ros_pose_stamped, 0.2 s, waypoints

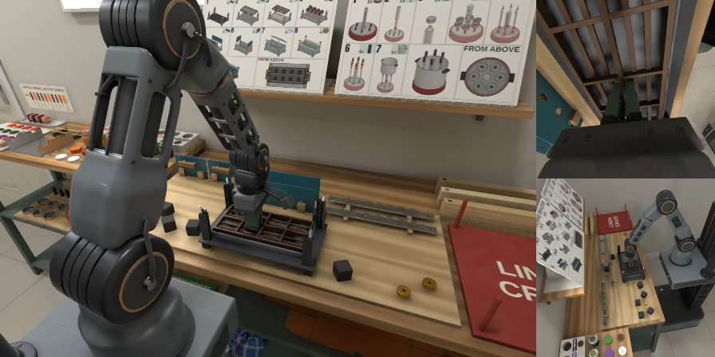R 415 -36 72, 0 0 -100, -100 -1 0, 6. Base. Camera -120 -298 560, 79 32 -52, 36 -93 -3
pose: {position: {x: 0.4155, y: -0.0355, z: 0.0724}, orientation: {x: -0.711, y: 0.703, z: 0.001, w: 0.002}}
gripper: {position: 0.0058}
base: {forward: 0.0000, left: 0.0000, turn_left: 0.000}

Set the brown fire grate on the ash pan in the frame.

pose: {position: {x: 0.4157, y: -0.0355, z: 0.0723}, orientation: {x: -0.711, y: 0.703, z: 0.003, w: -0.002}}
gripper: {position: 0.0459}
